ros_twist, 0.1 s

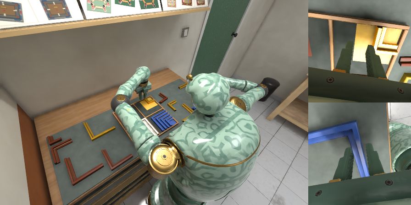R 318 -389 45, -1 0 -100, -100 0 1, 24. L 573 6 86, 0 0 -100, -9 -100 0, 24. Base. Camera -29 414 773, 53 -46 -71, -60 -80 7

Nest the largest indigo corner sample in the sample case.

right_twist: {linear: {x: 0.001, y: -0.001, z: -0.030}, angular: {x: 0.00, y: 0.00, z: 0.00}}
right_gripper: {position: 0.024}
left_twist: {linear: {x: 0.000, y: 0.000, z: 0.000}, angular: {x: 0.00, y: 0.00, z: 0.00}}
left_gripper: {position: 0.024}
cmd_vel: {linear: {x: 0.000, y: 0.000}, angular: {z: 0.00}}
